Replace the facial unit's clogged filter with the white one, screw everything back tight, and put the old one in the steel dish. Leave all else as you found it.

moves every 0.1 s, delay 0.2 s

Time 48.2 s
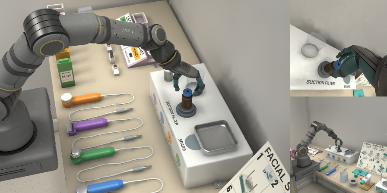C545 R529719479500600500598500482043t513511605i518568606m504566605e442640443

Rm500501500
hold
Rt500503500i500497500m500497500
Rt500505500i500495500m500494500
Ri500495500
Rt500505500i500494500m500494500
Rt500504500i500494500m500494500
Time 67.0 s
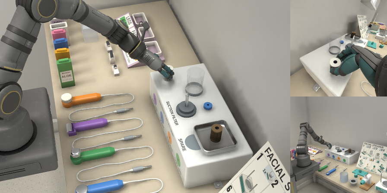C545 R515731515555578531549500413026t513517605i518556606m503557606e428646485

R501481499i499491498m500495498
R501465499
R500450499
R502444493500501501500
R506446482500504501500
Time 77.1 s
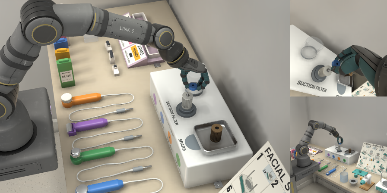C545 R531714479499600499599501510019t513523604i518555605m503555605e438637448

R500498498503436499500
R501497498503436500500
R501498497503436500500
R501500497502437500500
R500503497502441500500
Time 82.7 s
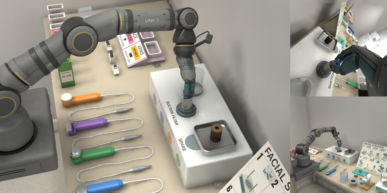C545 R529719478500600500502500400020t513522605i518555606m503555605e453665475

R500499500500457500500t500497500i500502500m500503500
R499499500500441500500t500494500i500507500m500506500
R498499500500432500500t500496500
R498499500500429500500
R498500500500428500500
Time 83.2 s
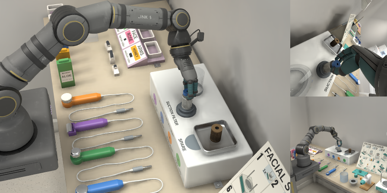C545 R529719478500600500534500406028t513519605i518558606m503559605e447654474

R498500501501427500500
R498500500501427500500
R498500500501429500500
R499499499501431499500
R500498499501432499500e518510419
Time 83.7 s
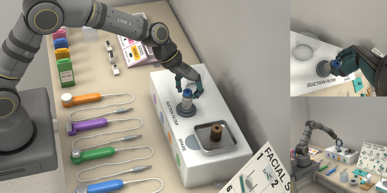C545 R528720479498600500598502480034t513516605i518563606m503563605e437637457

R502497499501431499500
R503494498502429499500
R504491498504428499500
R503491497505428499500
R503493496505428500500
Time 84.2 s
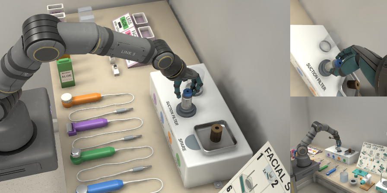C545 R527721479498600496583504556034t513516605i518563606m503563605e443641435

R502496496504428500500
R501499497502430500500
R499501497502444500500
R498502498501464501500
hold
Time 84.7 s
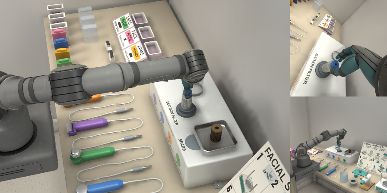C545 R529718479501600499497501600034t513516605i518563606m503563605e460668429

hold
hold
hold
Rt500503500i500497500m500499500
Rt500506500i500493500m500495500
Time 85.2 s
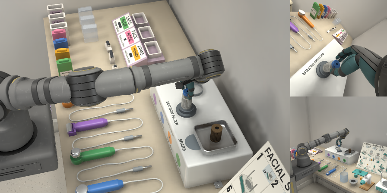C545 R528719478500600500474500597034t513516605i518563606m503563605e463673434

Rt500506500
Rt500505500i500493500m500495500
Rt500505500i500493500m500495500
Rt500499500i500493500m500495500
Rt500499500i500498499m500495500
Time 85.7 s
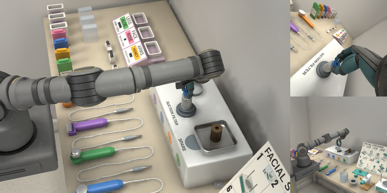C545 R528719478500600500474500597023t513521605i518556606m503558605e463673434

Rt500505498i499494498m500499499
Rt501513497i499491497m500498499
Rt501517496i499489497
Rt501513497i499490497m500497499
R501499500500513500500
R501499500500532500500t500512497i499489497
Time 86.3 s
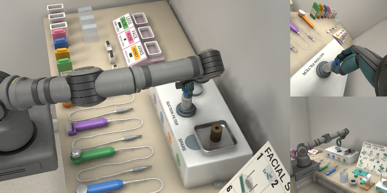C545 R528719478500600500474500597019t513523604i518554606m503555605e463673434

R501499500500551500500t500513496m500496498
R500499500500564499500t500515495i500487496
R500500500500570499500t500517495m500495498
R500500500500573500500
R500501500500573500500i498488496
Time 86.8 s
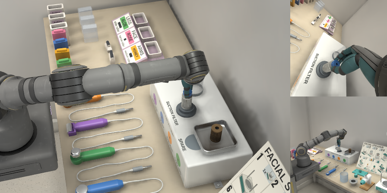C545 R528719479500600499530501595019t513523604i519553606m503554605e453658423

R500501499500572500500
R501501498500571499500
R501500498501569498500t505517495
R501499497501569498500e477485576
R501498497500570498500
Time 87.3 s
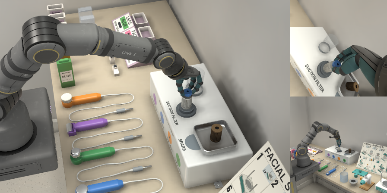C545 R528719479498600498591502542018t510523604i518552606m503555605e442640437

R501498497499572498500
R501498497498574499500
R501498497498574499500
R500499498498574499500
R500499498498573499500
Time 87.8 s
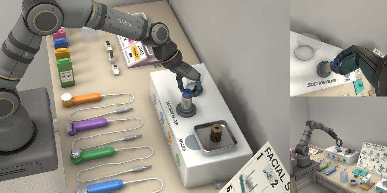C545 R529719479499600502590502455018t513524604i518554606m503555605e437639462

R499499499498571499500
R499499499498566500500
R498499499499549500500
hold
hold
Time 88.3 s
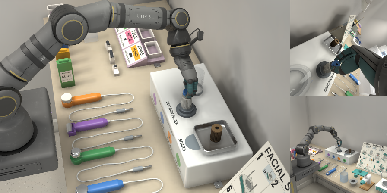C545 R530719478500600500513500401018t513523604i518553606m503554605e451661475

hold
R498499500
hold
Rt500513497i499490497m501497499
R498499500500499501500t500504499i500497499m500499500
R498499500500498501500t500499500i500501500m500501500
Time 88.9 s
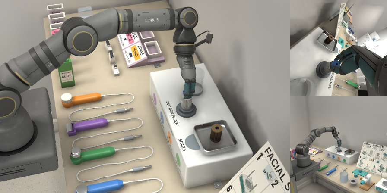C545 R529719478501600500501500400019t513523605i518553606m503555605e453666475

R499499500500497501500t500499500i500501500
R499499500500493500500t500498500i500501500m500502500
R500500500501476500500t500498500i500502500m500503500
R500500500501457500500t499495500i499506499m500506500
R499499500501441500500t499494500i499510499m500506500
R498499499500432500500t499496500i500507499
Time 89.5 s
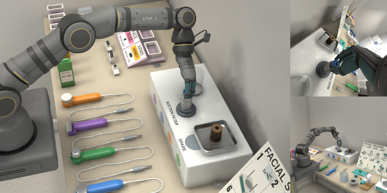C545 R529719478500600500513500401025t514520605i518557606m503557605e452663475

R498500500500429500500i500503500e466447468
R498500500500427500500i500499500
R498501501500427500500
R497500501501427500500
R498500501501429500500
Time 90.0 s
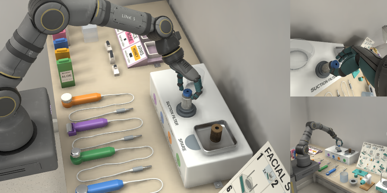C545 R529719478499600500588501453035t513515605i518563606m503563605e438640464

R499500499501431500500
R501499499501432499500t500501500
R502497499501431499500
R503495499503429498500
R503492498504428499500
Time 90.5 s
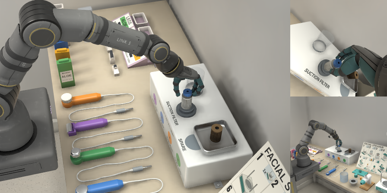C545 R528721479498600497592503540035t513516605i518563606m503563605e441638441

R503492497505428499500
R502494496504428500500
R502497496503428500500
R501500497502430500500
R500501497502444501500
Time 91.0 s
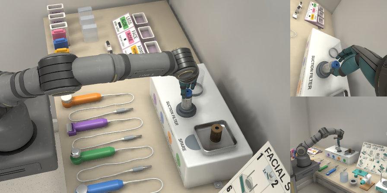C545 R528719479500600498532502595034t513516605i518563606m503563605e451654424

R498502498501464501500
hold
hold
hold
hold
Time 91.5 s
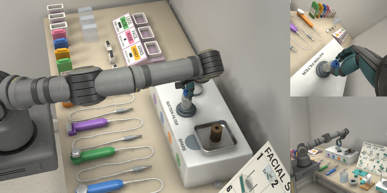C545 R528719478500600500475500597034t513516605i518563606m503563605e462672434

Rt500502500i500498500m501499500
Rt500506500i500494500m501495500
hold
Rt500505500i500494500m500495500
Rt500505500i500494500m500495500
Rt500500499i500494500m500495500
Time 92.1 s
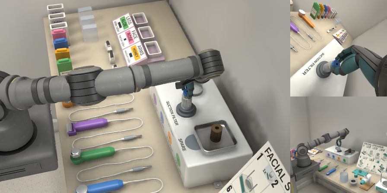C545 R528719478500600500474500597025t513521605i518558606m504559605e463672434

Ri500499500m500495500
Rt500506498i500496498m500499499
Rt501514497i500492497m500498498
Rt501516496i500491497m500498498
Rt501513497
R500499500500513500500m500497499
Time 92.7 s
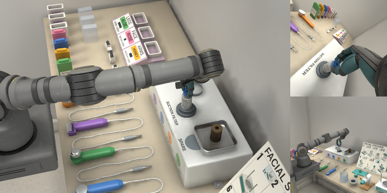C545 R528719478500600500474500597021t513522604i518555605m504556605e463672434

R500499500500532500500m500496499e481473465
R500499501500551500500
R500499501500563500500t502513497i499491497
R500499501500570500500t502515496i499490497
R500500501500572500500t502516496i499489497
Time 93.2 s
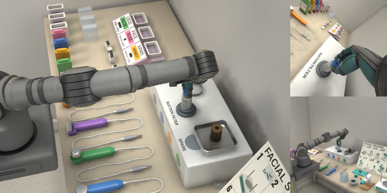C545 R529719478500600499496501600020t512523604i519555605m504555605e459667427

R500501500500573499500t502517495
R500502500500572499500t503517495
R500501499501571498500
R501500499501569498500m500496498
R502498498501568498500
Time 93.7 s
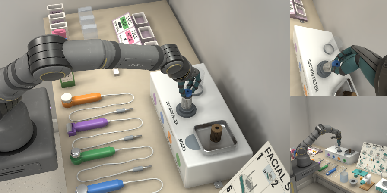C545 R528720479498600498582503558018t512524604i519553605m503556605e442640437

R502497498500570498500t503514496m500494498
R502497497499572498500e495510561
R502498497498573498500
R501498497497574498500
R501498497497574499500
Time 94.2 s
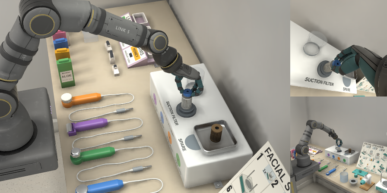C545 R529719479498600502596502473018t513525604i519554605m503556605e437639462

R500498498498574500500
R499499499498572500500
R498499499498566500500
R498499500498549501500
R497499500499529501500
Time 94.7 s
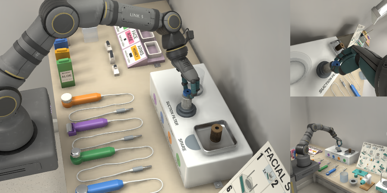C545 R530719479500600501543501410018t514523605i519553605m503554604e445651473

hold
Rt501511497i498494498m501498499
Rt501513496i498493497m501497499
Rt501515496i498491497
Rt501512497i499493498m500497499
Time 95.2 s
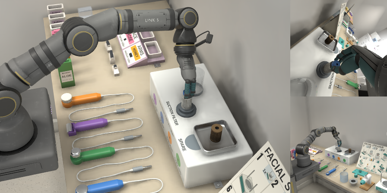C545 R530719478500600500502500400018t514523604i519553605m503555605e453666475

R498499500500499501500t500504499i500497499m500499499
R498499500500498501500t500499500i501500500m500501500
R498499500500497500500t500498500i500501500
R498499500500493500500t500498500i500502500m500502500
R499499500500476500500t499498500i500502500m500503500
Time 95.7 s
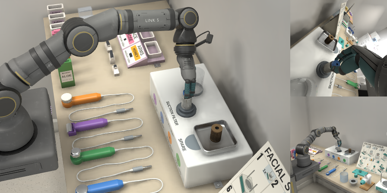C545 R529719478500600500502500400021t514522605i518555605m504556605e453666475

R500499500500457500500t499495500i500507500m500506500
R499499500500441500500t498494500i500508500
R498500500500432500500t499496500i500506500
R497500500500429500500i500502500
R498501501500427500500
